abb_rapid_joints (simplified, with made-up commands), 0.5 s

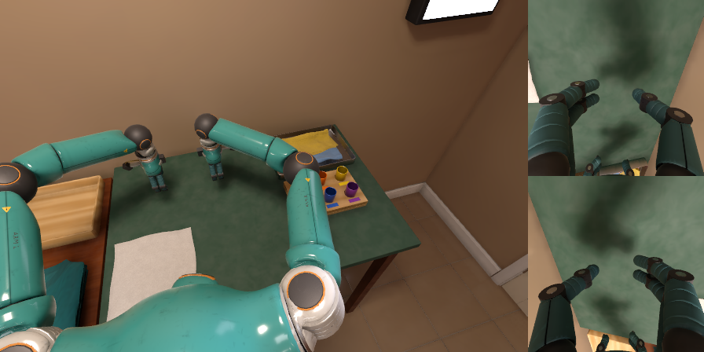R joints 99 39 -66 73 78 -87 -131, 620 -84 954, 21 2 -98, -97 -8 -21, 48, tips 0 -33 145, 12 32 147, -12 32 146. L joints 123 44 -108 78 -73 64 58, 608 107 955, 20 2 -98, 98 6 21, 46, tips 0 32 145, 12 -31 147, -12 -32 146. Torso joints 448. Base. Camera -84 -126 1685, 65 -12 -75, -20 -98 -1
T_ROB_R: MoveAbsJ [99.1,39.4,-65.5,72.9,77.8,-87.5,-130.6], v10, fine, tool0;
T_ROB_R: g_MoveTo 48.2;
T_ROB_R: Set_thumb [0.0,-32.9,145.3];
T_ROB_R: Set_index [11.5,32.3,146.7];
T_ROB_R: Set_middle [-11.5,32.4,146.5];
T_ROB_L: MoveAbsJ [122.8,44.1,-108.1,77.6,-73.2,64.4,57.7], v10, fine, tool0;
T_ROB_L: g_MoveTo 46.5;
T_ROB_L: Set_thumb [0.0,32.1,145.3];
T_ROB_L: Set_index [11.5,-31.1,146.7];
T_ROB_L: Set_middle [-11.5,-31.9,146.4];
Set_torso [448.5];
Set_base [0.0,0.0,0.0];

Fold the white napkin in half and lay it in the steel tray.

T_ROB_R: MoveAbsJ [97.6,39.7,-66.3,92.6,80.4,-91.8,-111.8], v300, fine, tool0;
T_ROB_R: g_MoveTo 44.7;
T_ROB_R: Set_thumb [0.0,-32.0,145.3];
T_ROB_R: Set_index [11.5,30.0,146.9];
T_ROB_R: Set_middle [-11.5,30.1,146.7];
T_ROB_L: MoveAbsJ [126.7,58.6,-112.6,103.9,-77.1,60.9,67.9], v300, fine, tool0;
T_ROB_L: g_MoveTo 44.8;
T_ROB_L: Set_thumb [0.0,31.1,145.3];
T_ROB_L: Set_index [11.5,-31.0,146.5];
T_ROB_L: Set_middle [-11.5,-30.9,146.4];
Set_base [0.0,-0.3,0.0];
